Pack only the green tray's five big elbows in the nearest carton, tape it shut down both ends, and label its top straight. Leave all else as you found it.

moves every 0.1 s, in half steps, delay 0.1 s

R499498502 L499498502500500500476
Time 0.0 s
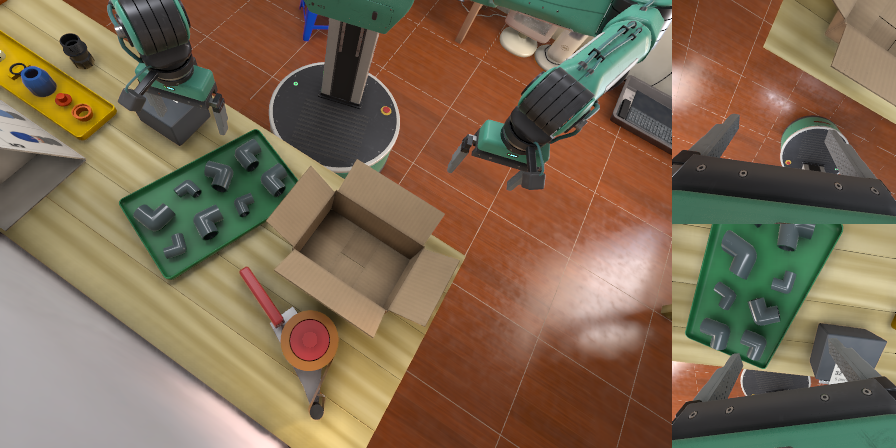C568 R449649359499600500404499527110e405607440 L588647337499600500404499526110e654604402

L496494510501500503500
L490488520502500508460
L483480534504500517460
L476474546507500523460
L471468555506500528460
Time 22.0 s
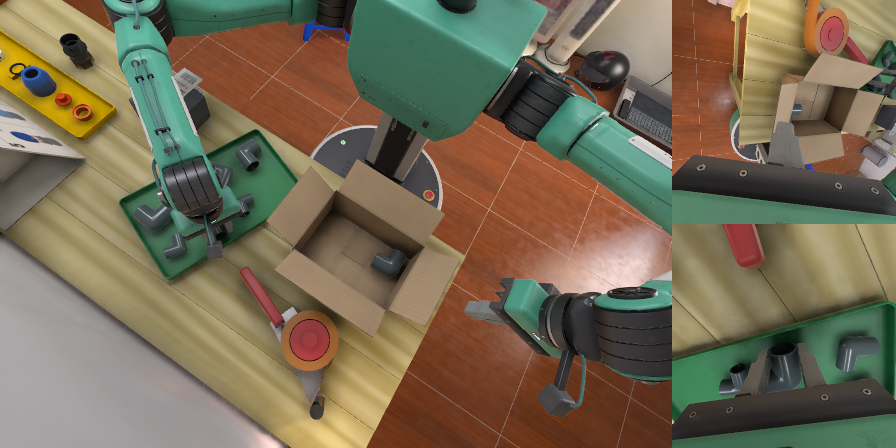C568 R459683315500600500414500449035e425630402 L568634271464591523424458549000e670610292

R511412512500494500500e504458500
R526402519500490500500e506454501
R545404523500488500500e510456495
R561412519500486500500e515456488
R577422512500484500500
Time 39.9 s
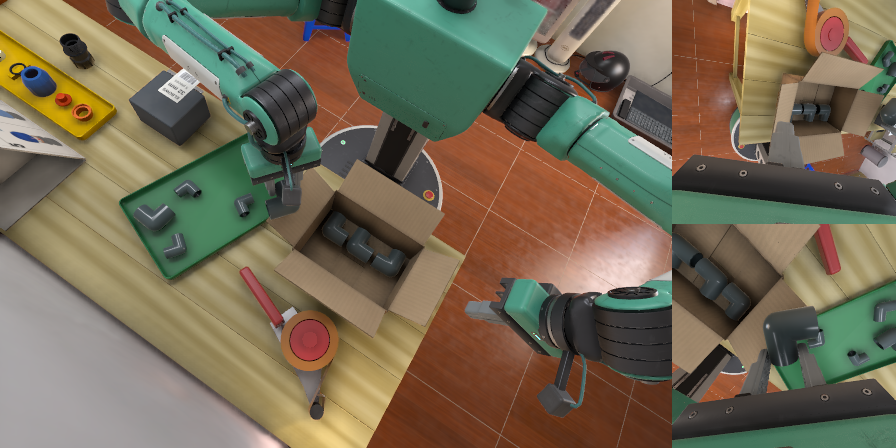C568 R495646323500600500406500467035e435608392 L568634271464591523424458549000e670610292

R569494458498538499500e551478444
R566494458500538500500e554484444
R567496457500536500500e557484446
R569500458498536499500
R567502459497538501500
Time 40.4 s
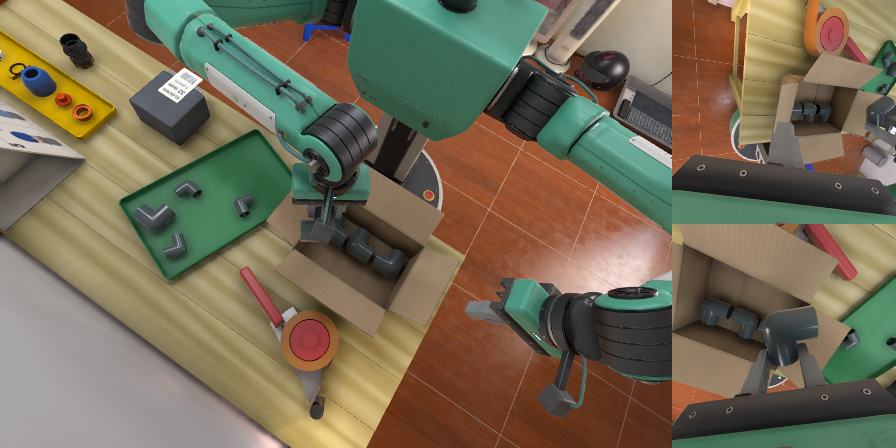C568 R513645311500600501400500501035e449601377 L568634271464591523424458549000e670610292

R566504458500538500500
R566508458500536500500
R565514460498536499500e564496457
R561522462497538501500
R553526467498536499500
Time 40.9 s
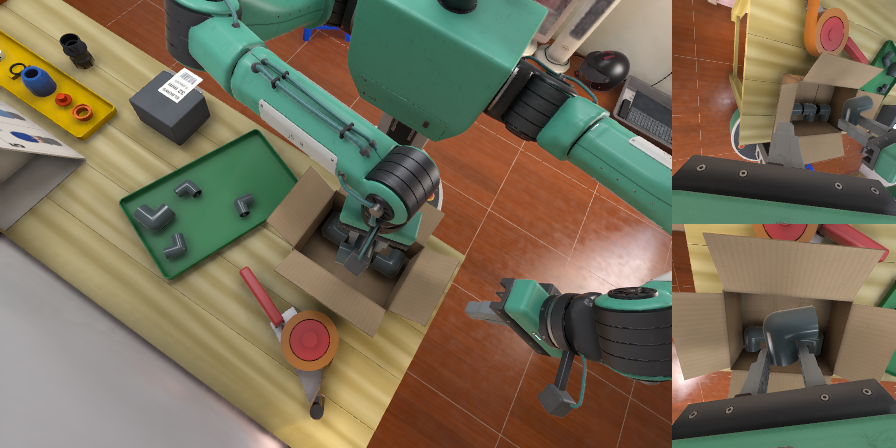C568 R532647299500600500406500535035e466599364 L568634271464591523424458549000e670610292

R538526477500528500500
R526520485500518500500
R512510496498508499500
hold
R498498503
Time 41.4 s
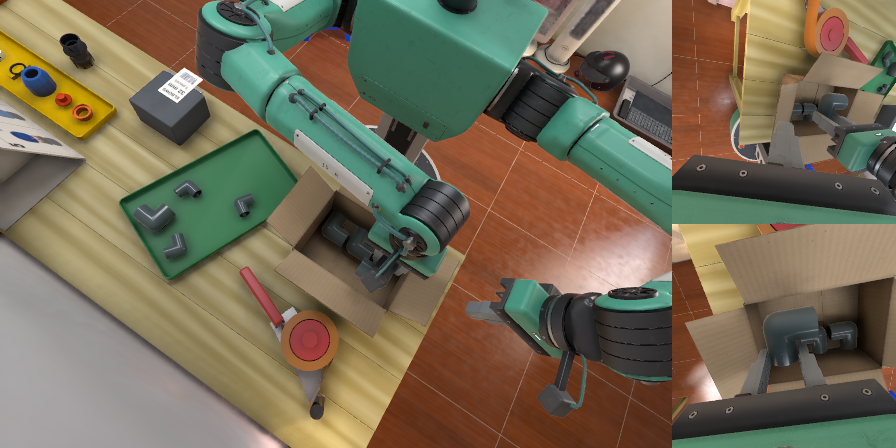C568 R541653293500600500417500555035e475601358 L568634271464591523424458549000e670610292

hold
R501502503
R501516503
R500534504
R500558504e496526491
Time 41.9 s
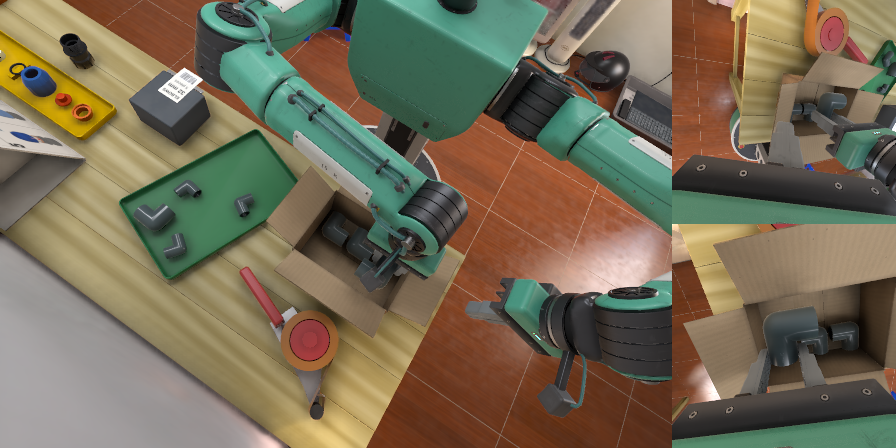C568 R541655293500600500416500555035e475602358 L568634271464591523424458549000e670610292

R500576504e495534490
R500584504e497542486
R501582503e500544486
R499566502
R498548503
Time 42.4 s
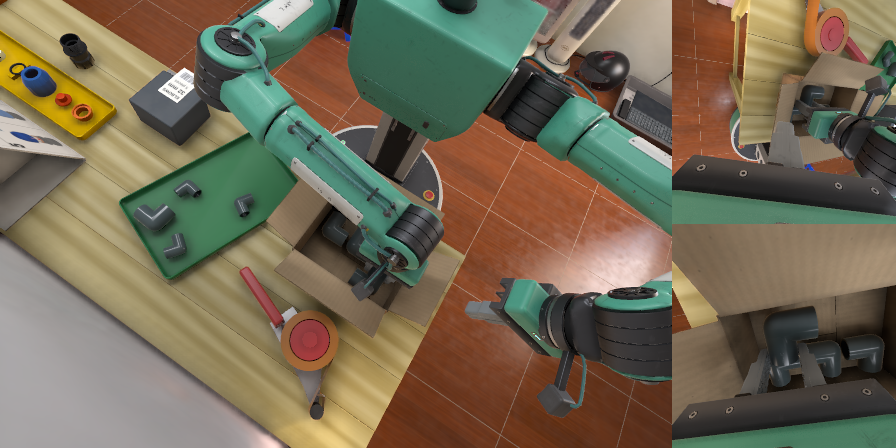C568 R541675293500600500416500555035e473611356 L568634271464591523424458549000e670610292

R500534504
R501528503499500502510
R499516502499500502509
R499504502500500500500
hold
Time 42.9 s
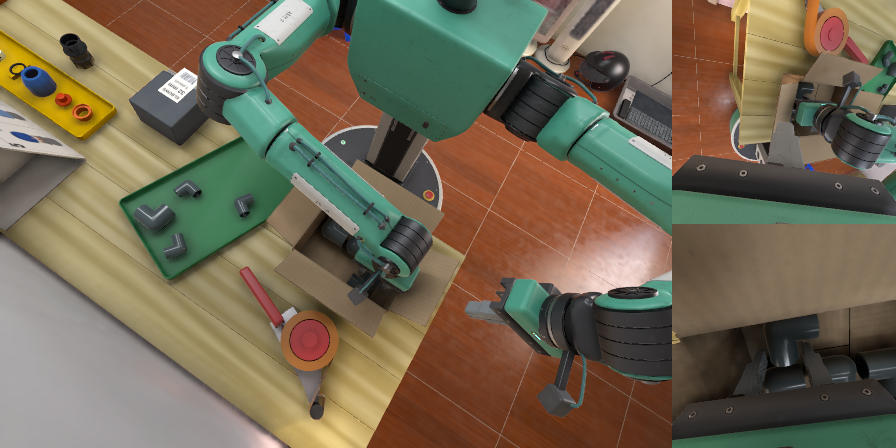C568 R541684293499600500416500555045e473616355 L568634271464591523424458549000e670610292

hold
hold
R501476503
R501448503
R498420503e505462508
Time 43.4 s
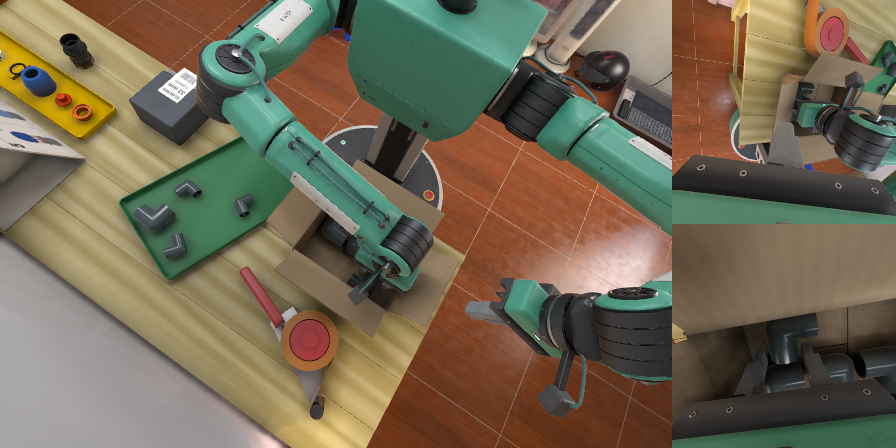C568 R541681293500600500416500555044e473615355 L568634271464591523424458549000e670610292

R492402505e503450514
R469398512e488448523
R446408518500502500500
R420430526
R406452531500502500503
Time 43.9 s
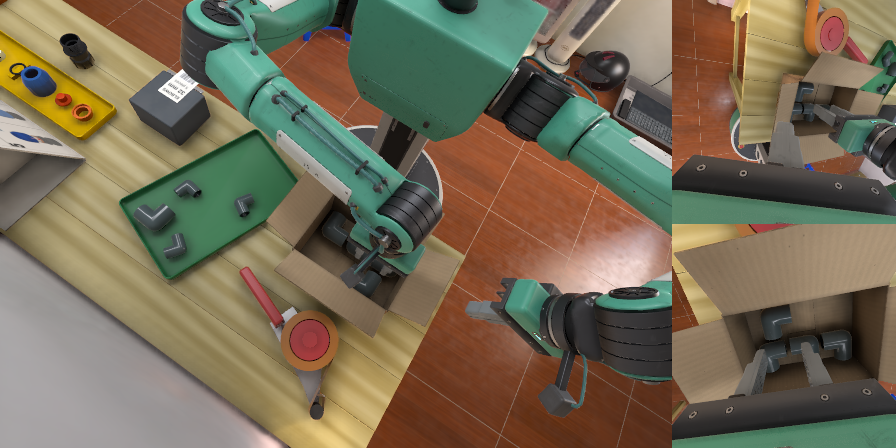C568 R533657296500600500417500556044e469603361 L568634271464591523424458549000e670610292

R397466533
R396474535500502500500e435494556
R395480533e437494560
R393486535502502501500
R392492534
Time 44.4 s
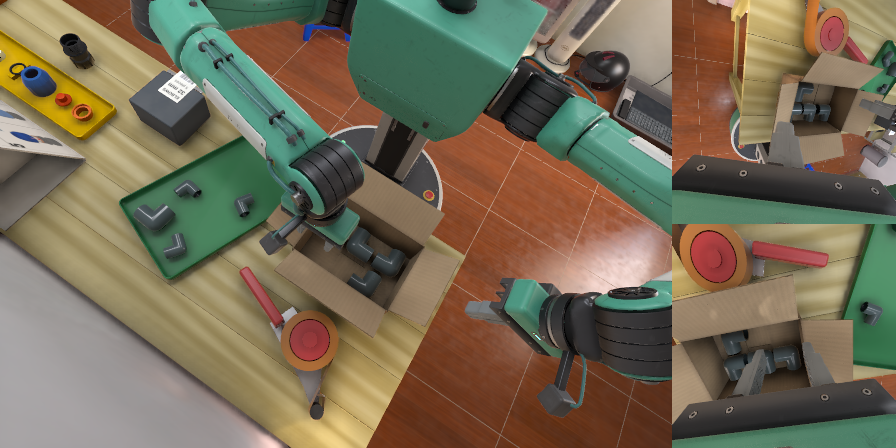C568 R506650304500600499418500557047e450600376 L568634271464591523424458549000e670610292

R392496534500502500503
R393498535500502500500e448514562
R392500534e455510561
R392502534500502500500
R393506535
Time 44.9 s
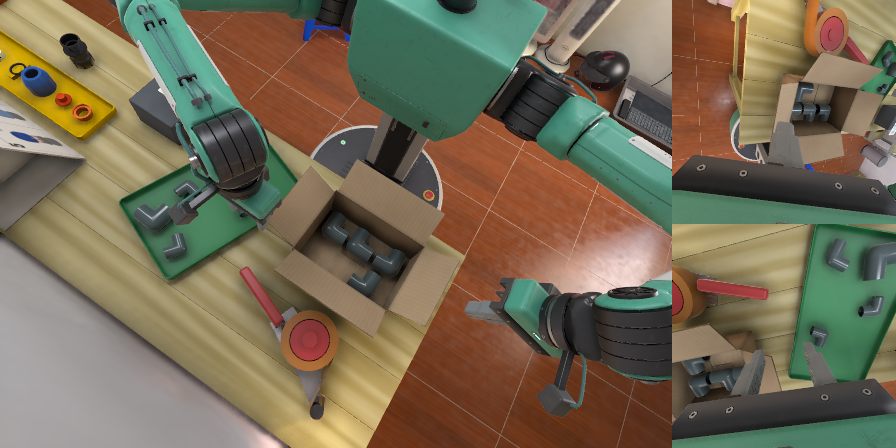C568 R476650313500600500418500558050e435603393 L568634271464591523424458549000e670610292

R393512535
R395516533499502502500e469520554
R396520532e473518551
R397526533501502503500e476522546
R406542531502502501500e478530543
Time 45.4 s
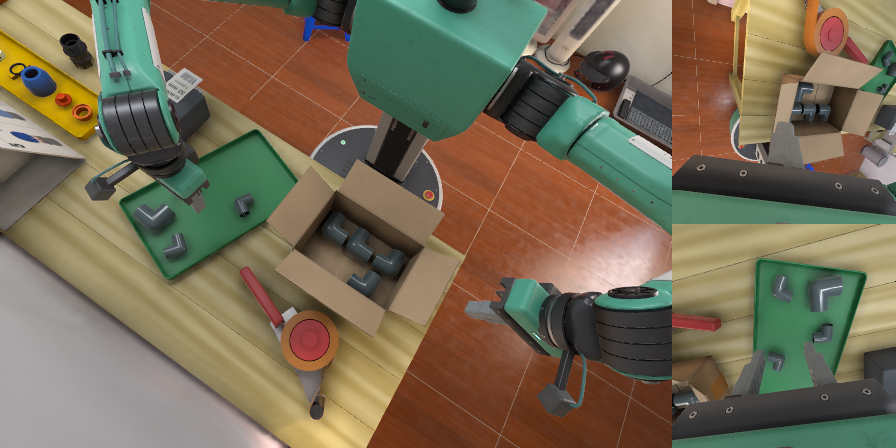C568 R448654321500600500419500559050e425609410 L568634271464591523424458549000e670610292

R418552527500502500500e481536535
R439550519500502500500e487528525
R463540515
R484520507
hold
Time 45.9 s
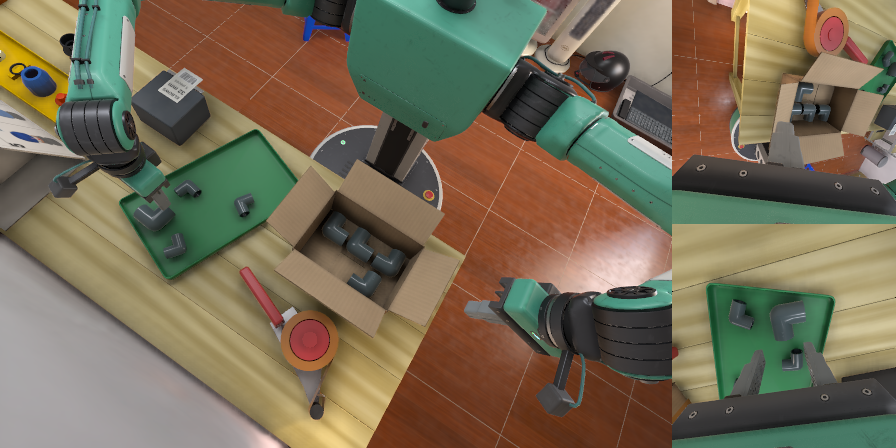C568 R431666326500600500420500560050e421616418 L568634271465591523424458549000e670610292

R502498501
hold
hold
hold
R503522502
R505546503500496500500
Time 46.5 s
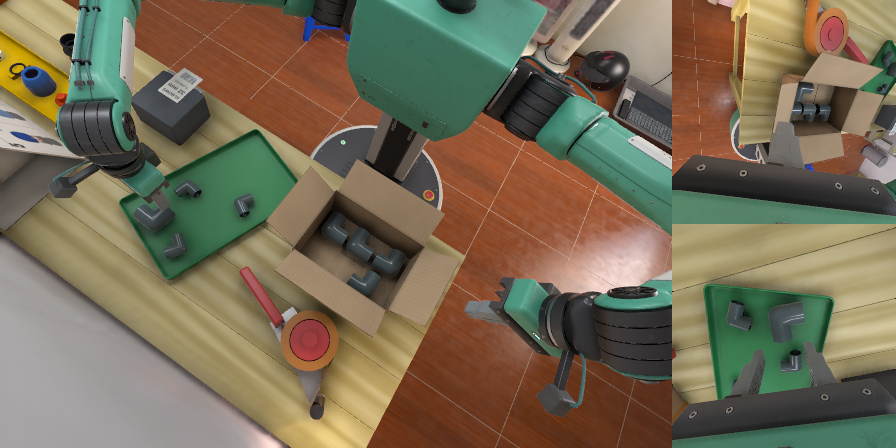C568 R431667326500600500420500560050e421617419 L568634271464591523424458549000e670610292

R503562502
R503564502498496499500
R502560504
R501548503e499516494
R501524503
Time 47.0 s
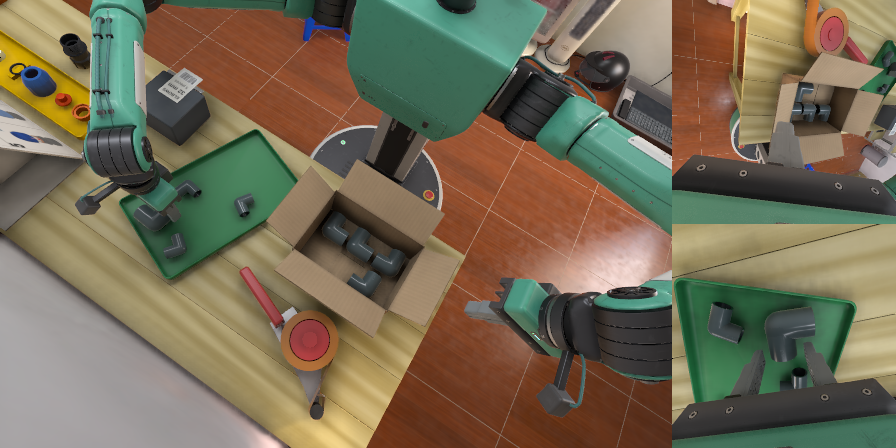C568 R432683327500600500418500558050e419624419 L568634271465591523424458549000e670610292

R502506501
hold
R499498502500500500460
R499498502500500500460
R501498503500500500460
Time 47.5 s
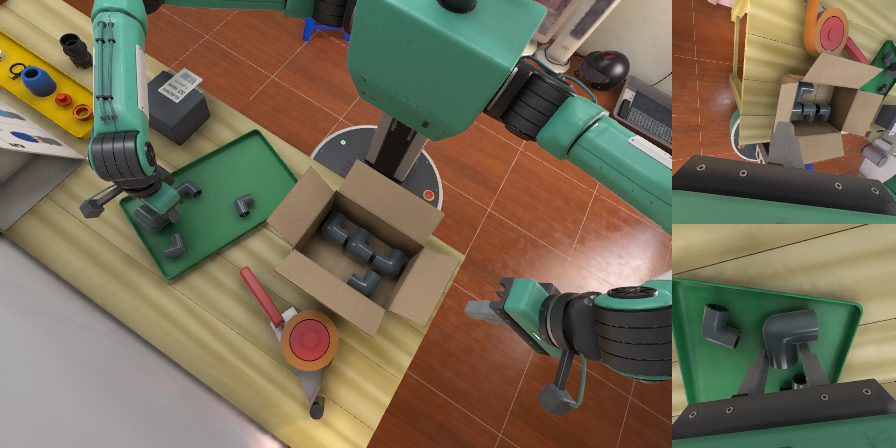C568 R432685326500600500418500558035e419624419 L568634271464591523424458549000e670610292

hold
R501494503
R501476503
R502454501
R510428499
R522408495
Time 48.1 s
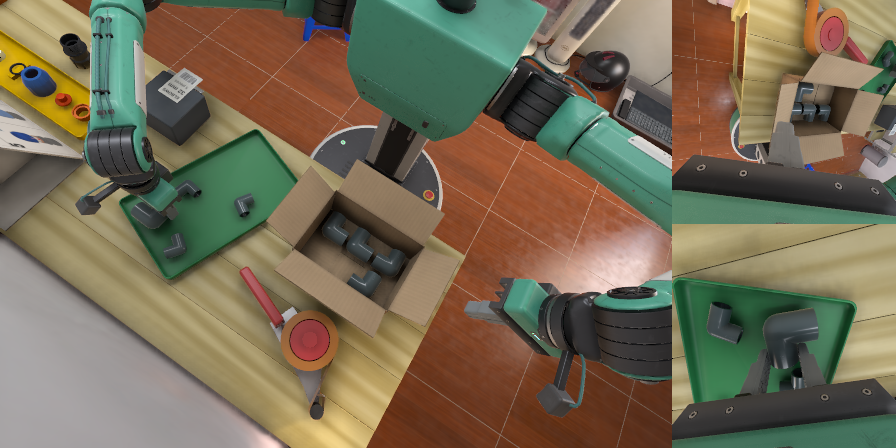C568 R432681327500600500418500558035e419623419 L568634271465591523424458549000e670610292

R546408491e514458478
R568422486e517460468
R584436482e521464459
R592450481500498500500e523468455
R597458480e525472452
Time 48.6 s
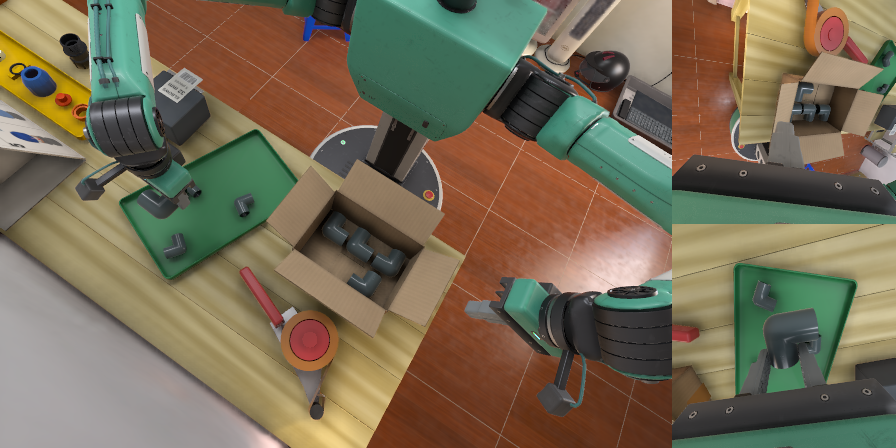C568 R445659323500600500419500558035e423613413 L568634271465591523424458549000e670610292

R600464479e528474447
R603468479e531474446
R603472479500498500500
R601476481
R601482481
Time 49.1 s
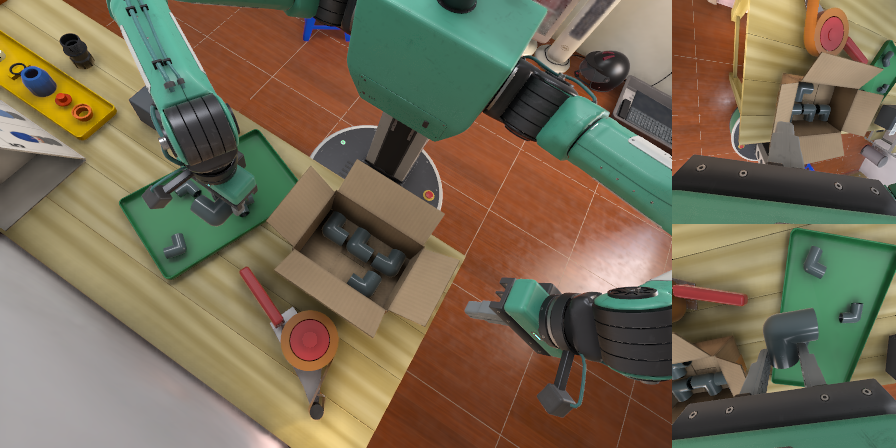C568 R472650317499600500418500557035e431605400 L568634271465591523424458549000e670610292

R604484480e547478440
R604488480e551478440
R604492477498498499500e554482439
R603498479
R599510481
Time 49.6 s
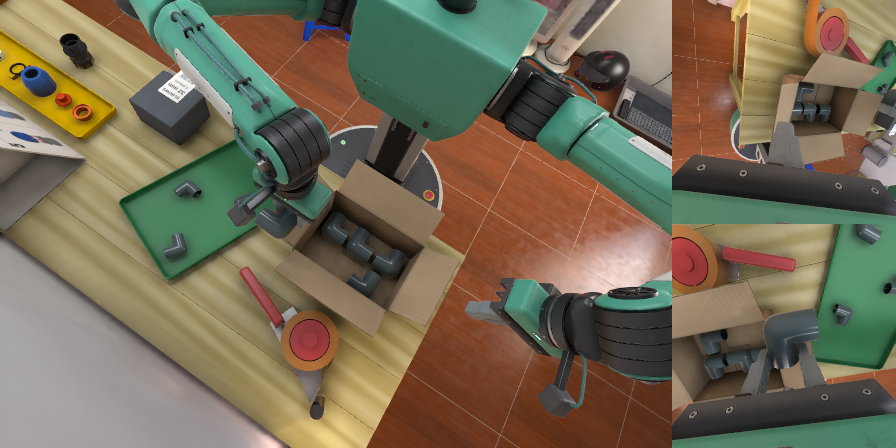C568 R500647311499600500417500556035e444599384 L568634271464591523424458549000e670610292

R590520483500498500500
R568526486
R543524491
R519514500
R505504503
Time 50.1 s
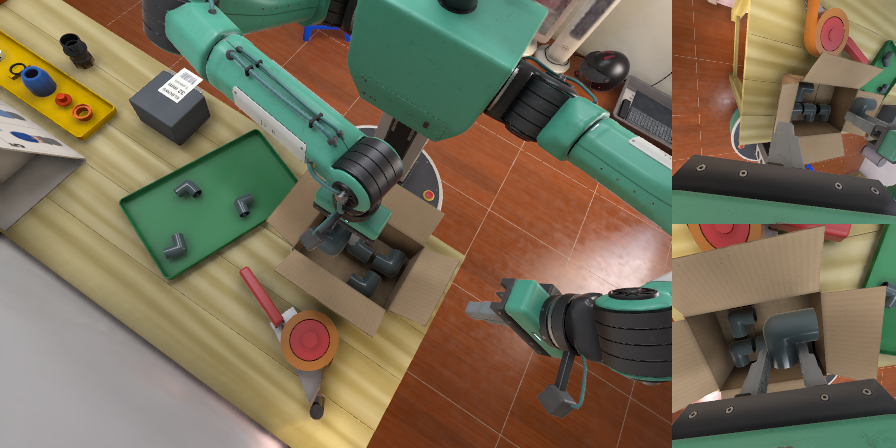C568 R521652306499600500417499555035e456600372 L568634271464591523424458549000e670610292

hold
hold
R499516502
R499536502e496516495
R498560503501500498500e495524492
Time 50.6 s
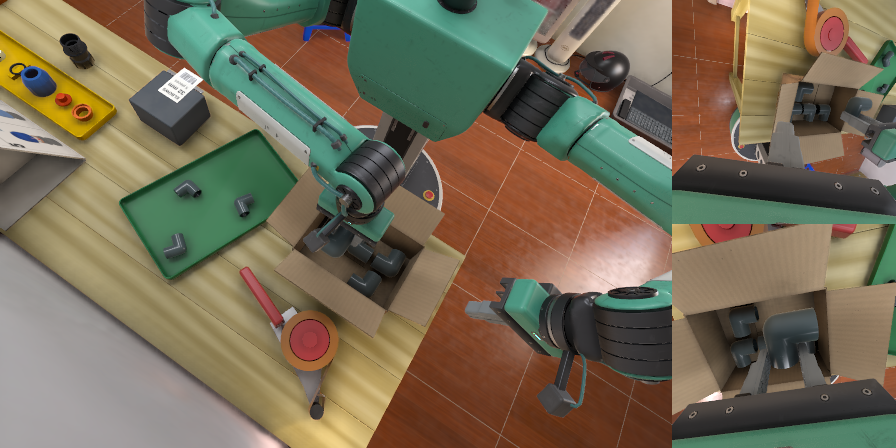C568 R522654306500600500417500555035e456601371 L568634271464591523424458549000e670610292

R498576503
R500586504
R501582503
R501566503
R501550503
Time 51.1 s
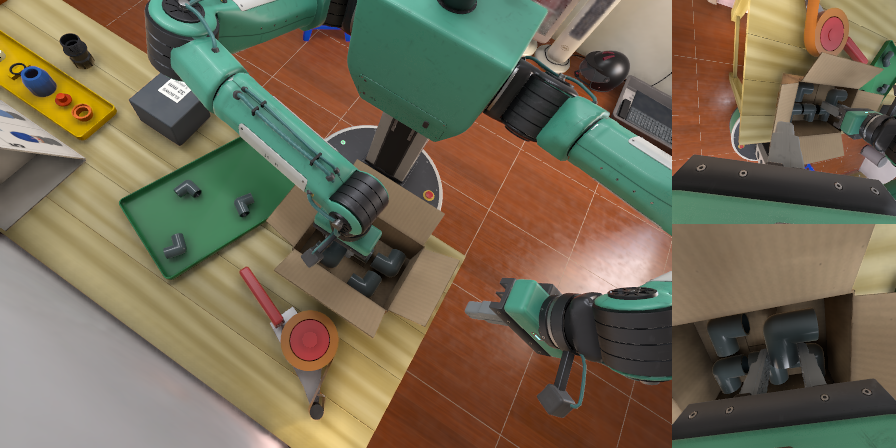C568 R522675306500600501417500555035e454610368 L568634271464591523424458549000e670610292

R499534502
R498528503498500499510
R498514503498500499509
hold
R501498503
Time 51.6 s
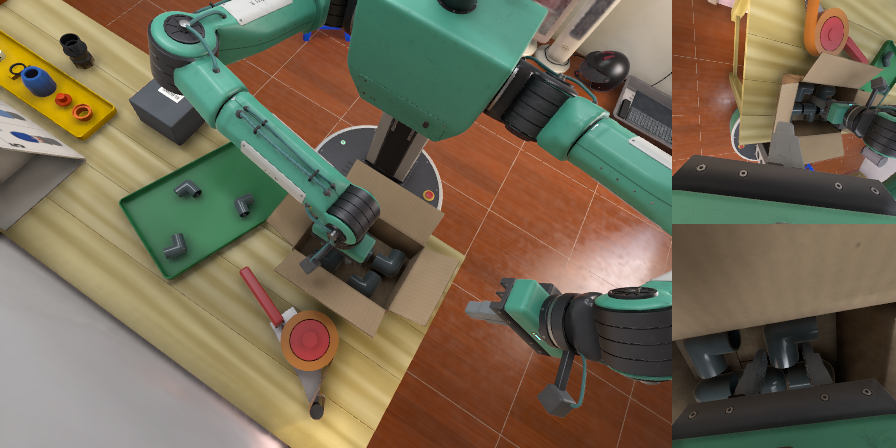C568 R522684306501600500417501555044e453616367 L568634271464591523424458549000e670610292

hold
hold
R499498502
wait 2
R501478503e504484500
R499452502
R498424503
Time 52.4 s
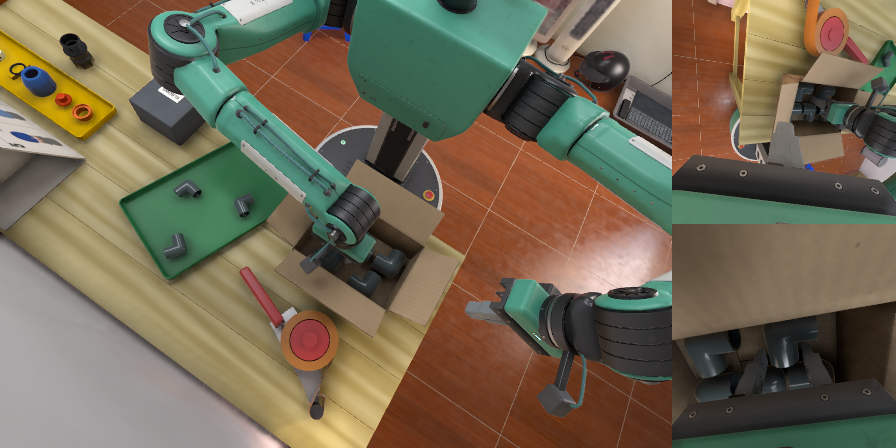C568 R522683306501600500417501555044e453615367 L568634271464591523424458549000e670610292

R496410507498500499482
R480410525494500491500
R463422545489500484469e438480570
R447434559488500478500e420494591
R442444567486500477488e419508600
